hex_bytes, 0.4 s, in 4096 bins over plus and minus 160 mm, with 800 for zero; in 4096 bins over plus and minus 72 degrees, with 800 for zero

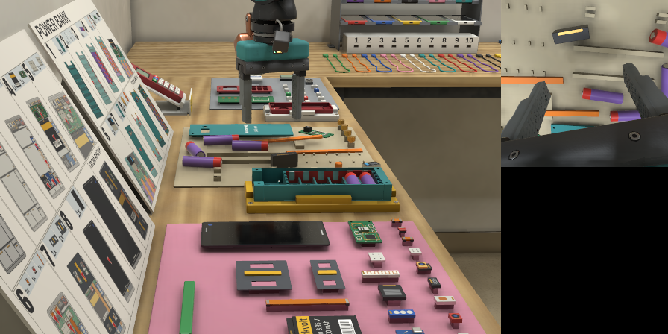R 38 301 1203, 0 100 -1, -94 0 -35, 78. Camera 1208, 0 31 95, 100 -1 0

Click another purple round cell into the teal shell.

6348B892D80680A96D497
